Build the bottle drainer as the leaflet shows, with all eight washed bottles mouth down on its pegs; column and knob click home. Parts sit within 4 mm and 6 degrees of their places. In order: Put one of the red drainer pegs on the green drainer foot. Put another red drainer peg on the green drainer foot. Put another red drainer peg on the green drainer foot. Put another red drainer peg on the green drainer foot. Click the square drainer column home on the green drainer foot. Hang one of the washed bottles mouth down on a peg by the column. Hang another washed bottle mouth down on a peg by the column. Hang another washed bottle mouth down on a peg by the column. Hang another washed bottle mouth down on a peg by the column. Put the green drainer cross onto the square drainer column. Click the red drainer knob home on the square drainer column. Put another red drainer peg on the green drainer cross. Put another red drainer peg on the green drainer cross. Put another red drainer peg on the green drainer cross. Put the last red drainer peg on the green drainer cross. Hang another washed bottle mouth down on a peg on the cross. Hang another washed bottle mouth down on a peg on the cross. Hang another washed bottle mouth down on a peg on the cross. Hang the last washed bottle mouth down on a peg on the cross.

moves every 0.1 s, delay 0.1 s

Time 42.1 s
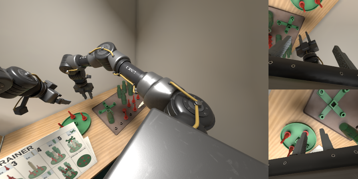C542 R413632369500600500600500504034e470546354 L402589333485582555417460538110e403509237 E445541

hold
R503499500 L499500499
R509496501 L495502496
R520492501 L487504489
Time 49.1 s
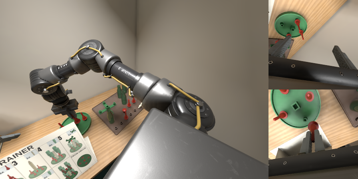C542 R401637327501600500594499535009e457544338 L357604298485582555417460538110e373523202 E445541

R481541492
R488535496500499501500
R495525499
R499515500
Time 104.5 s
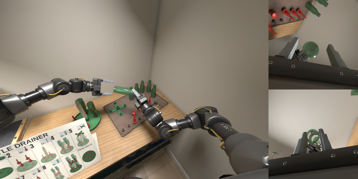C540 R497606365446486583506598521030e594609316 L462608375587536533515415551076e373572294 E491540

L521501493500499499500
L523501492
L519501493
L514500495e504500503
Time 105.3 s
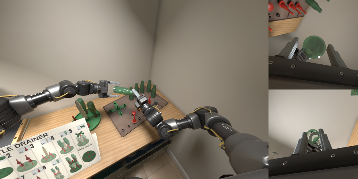C540 R497606365446486583506598521030e594609316 L473608371587535534514415551076e376573295 E491540

L500500500500500500460
L500500500500500500460
L500500499500500500460
L500500499500500500460
L500499500500500500460
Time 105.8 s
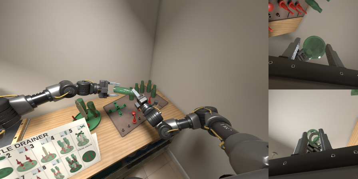C540 R497606365446486583506598521030e594609316 L473608371587535534514415551052e376573295 E491540

L500500500500500500490
R500499500500501500526 L500500500500500500490
L500500499500500500490
hold
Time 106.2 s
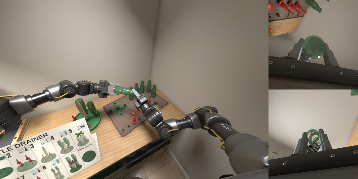C540 R497606365447486584507598520040e594609316 L473608371587535534514415551049e376573295 E491540

hold
L500499500
hold
R502500499 L498499500
R507500497 L495498501
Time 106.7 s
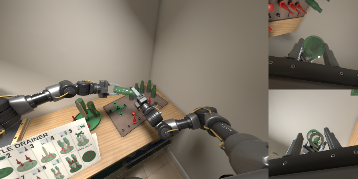C540 R498606365447486584507598521056e594609316 L472608371587535534514415551049e376573295 E491540

R513499497500500499500 L489494501501500502500
R518498497500500497500 L483487500503501505500
R518497502499500494500 L478479498506503508500
R513495508498501490500 L474472495508505511500
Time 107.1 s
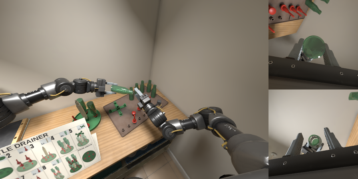C540 R503605364447489584511597520056e601606315 L466604372585539534521414547049e372567294 E491540

R503495516498501486500e508470513 L471468493509505514500
R494497523497502482500e500464519 L467468491510505515500
R490500527497502480500e495461521 L465471489510506515500
R489503528496502480500 L462473489510506516500
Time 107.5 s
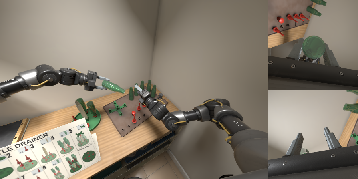C540 R502605373448504585534593516056e602593321 L453592368578552534541415533049e366552288 E491540

R490506528496502480500 L460475488510506516500
R490508528496503479500 L459478488510506516500
R490510527496503479500 L458482487510506516500
R491511527496502479500 L456485487510506516500
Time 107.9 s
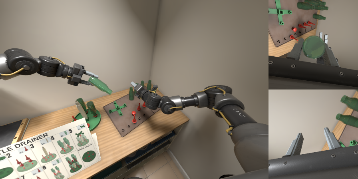C540 R498608385455522587559580510056e597579328 L436583363568563537563424516049e361540280 E491540

R492514525496502480500 L455489487510505515500e488479475
R493517525496502479500 L454493487510505516500
R493519523495502479500 L454498486510506516500
R493520522495502479500 L454503487510506516500
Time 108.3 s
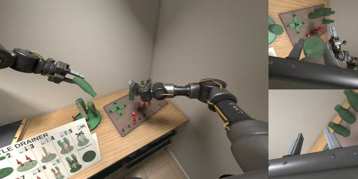C540 R494615397468540586582557504056e587576332 L415580357554572543581441498049e356533269 E491540

R493523521496502479500 L455510487510506516500
R494525519496503479500 L457517488510505516500
R496526517496503479500 L460523489510505515500
R496527515496503480500 L464528491510506515500
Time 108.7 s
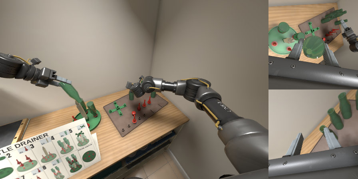C540 R492625405485551585595531498056e571577335 L398587352541576550591462484049e350535259 E491540

R498528513496502480500 L470534492510506516500e489514482
R499530511497502481500 L475539493510505516500e491515485
R500528511497502483500 L481541495510505515500e492518488
R500525511498502487500 L485542496510505514500e493519490
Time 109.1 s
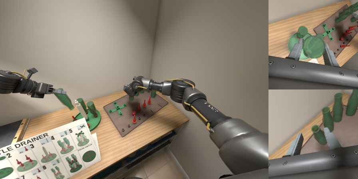C540 R492635410500556583599509495056e554579334 L389602350529577557595483474049e346541253 E491540

R501518511499501492500 L489540497508504512500
R501512509499500496500 L493535498506503509500
R501506506 L497526499504502506500
L499516499
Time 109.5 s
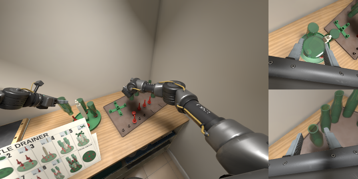C540 R492641413505558582600501494056e548580333 L385616350522575563595499468049e345548251 E491540

L500508499
hold
L500500500
hold
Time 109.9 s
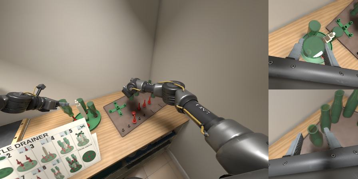C540 R492641413505558582600501494056e548580333 L385619350521574563595500468049e345549252 E491540

hold
hold
hold
L501499500
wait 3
R501502503 L500502499
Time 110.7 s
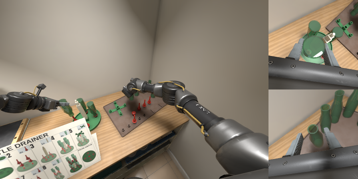C540 R492641413505558582600501494056e548580333 L385619350521574563595500468049e345549252 E491540

R501505507 L500506499
R501509512501500499500 L499513499
R501512515 L500520500
R501510514 L500524500
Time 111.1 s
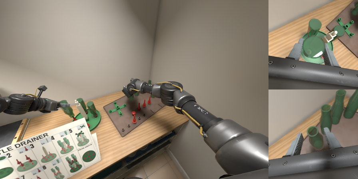C540 R492645418505557582600500494056e544582332 L385624350521574563595500468049e345551253 E491540

R501506510 L500525500501500500500
L500525499
R501501501 L500525499e502510507
L501524499e502508506
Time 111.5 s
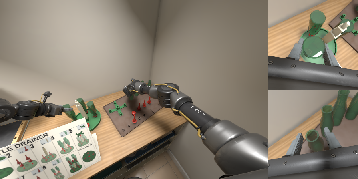C540 R493646421505557582600500494056e542583331 L385636350521574564595500468049e345556255 E491540

L500521500
L500515499
L500507500
L500502499
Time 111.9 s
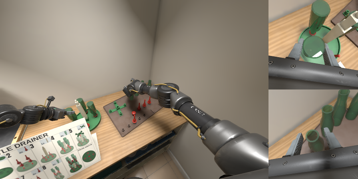C540 R493646421505557582600500494056e542583331 L385641350521574564595500468049e346559256 E491540

hold
hold
R500500500500500500460 L500501500499500500527
R500500500500500500460
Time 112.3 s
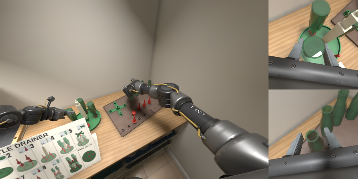C540 R493646421505557582600500494056e541583331 L385641350521574564595500468053e346559256 E491540

R500500500500500500460
R500500499500500500460
R500499499500500500470
hold
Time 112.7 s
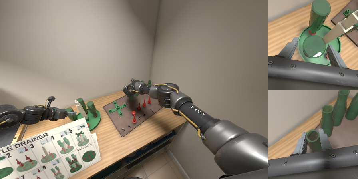C540 R493646421505557582600500494030e541583331 L385642350521574563595500468076e346559256 E491540

L500499500
R500494500 L500495500
R500488500 L501489499
R500477499500500502500 L501479499
R499467498500499504500 L501471499500501499500
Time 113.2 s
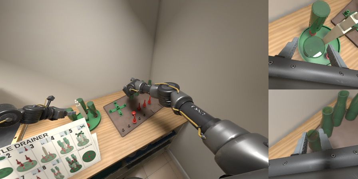C541 R492643420505557582600500494030e543580332 L385639350521574563595500468076e346557255 E491540

R497460497501498508500 L503465500500502496500
R494459494502497512500e529480508 L504464500499503493500
R492460492502496517500e535483507 L505466500498505489500
R490462490502495519500e537488505 L507469500497507485500
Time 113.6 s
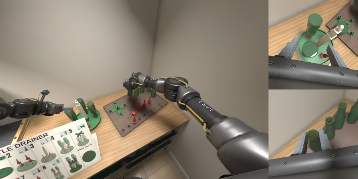C540 R490628419495556583599513497030e555573335 L386625350528573562594493465076e344552251 E491540

R488465487502494520500e534492502 L508471500496508483500
R486464485503494520500 L509470501497508483500
R485465482502495520500 L510472500497508483500
R484468480502495520500 L511472500497508482500
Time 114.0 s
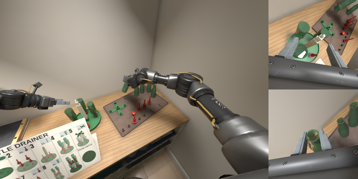C540 R485613413473549583591540506030e568570336 L389613350551566555585470456076e344551250 E491540

R483470477502494520500 L512472501497509482500
R482472476503494520500 L513472502497509482500
R481473474503495520500 L515473503496508482500
R480476473502495520500 L516474503496508483500
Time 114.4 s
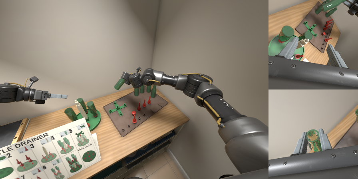C540 R478600404455536582575564514030e576572335 L394601350573552544568448449076e345552254 E491540

R480479472502495520500 L517475503497508483500
R479480471503494520500 L519476504497508482500
R479482469503494520500 L521479505497508482500
R479483469503495520500 L522481506497508482500
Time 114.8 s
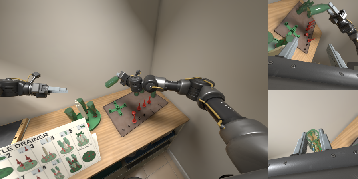C540 R470592392441519579553582521030e578578334 L402591352588534532547430446076e348555261 E491540

R479486468502495520500 L523485506497508482500
R479487467502495521500 L524490506497508482500
R478491466503494521500e479528494 L521496506498507484500
R479493467503495520500e476530492 L517500505498506486500
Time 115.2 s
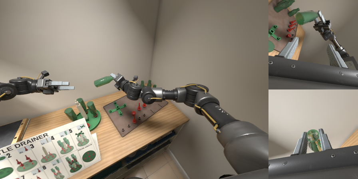C540 R461586378433499574526593526030e573588331 L411585354597512520522419445076e352565268 E491540

R481497469503495519500 L512502503498504490500
R484500473502496517500 L507503501499502494500
R489501480502497513500 L503501500500501497500
R493501487501498508500
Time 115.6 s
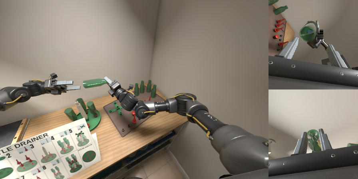C540 R454585367431479569501596530030e564601327 L415586356599501515509416446076e354572271 E491540

R497500494501499504500 L501499500
R499500498
hold
hold
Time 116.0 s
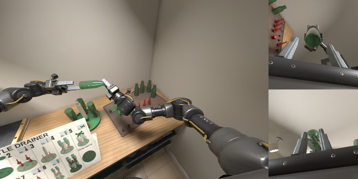C540 R452586364431475568496595531030e562602326 L416586356599500515508416446076e354572272 E491540

L503500500
L508500500
L515500502
L520500503
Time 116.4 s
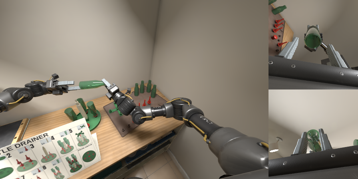C540 R452586365431475568496595531030e562602326 L418586356599500515508416446076e355572272 E491540

L523501503
L522501503500499500500
L517500502
L511500501
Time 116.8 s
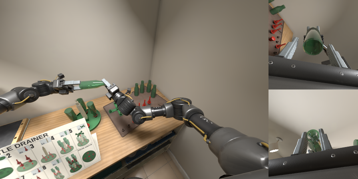C540 R452586365431475568496595531030e562602326 L426587357599500515508416446076e356574274 E491540

hold
hold
hold
L500500499500500500460
L500500499500500500460
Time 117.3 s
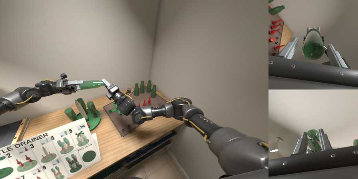C540 R452586365431475568496595531030e562602326 L428587358599500516508416446076e357574274 E491540

L501500500500500500460
L500499500
L500499500500500500460
R500499499500500501500 L500499500500500500460
